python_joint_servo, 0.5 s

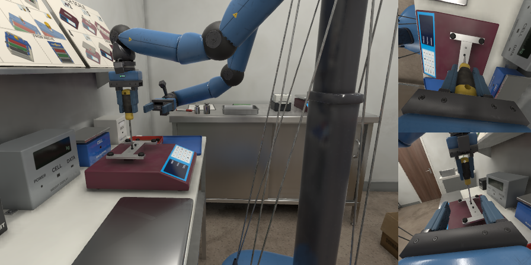R joints 39 8 67 83 -103 74, 472 -252 211, 41 91 -6, 91 -41 1, 70. L joints -33 38 63 0 -102 -72, 557 -100 239, 0 0 -100, 96 -26 0, 32. Torso joints 831. Base. Camera 463 740 363, -16 -96 -25, -99 17 -1
right.servo_j([0.672, 0.142, 1.169, 1.449, -1.800, 1.285])
right.gripper.move(0.070)
left.servo_j([-0.584, 0.671, 1.103, 0.000, -1.778, -1.254])
left.gripper.move(0.032)
torso.move(0.831)
base.move(0.000, 0.000, 0.000)

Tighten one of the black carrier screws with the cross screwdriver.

right.servo_j([0.672, 0.143, 1.168, 1.449, -1.799, 1.284])
left.servo_j([-0.584, 0.670, 1.121, -0.002, -1.790, -0.399])
left.gripper.move(0.000)
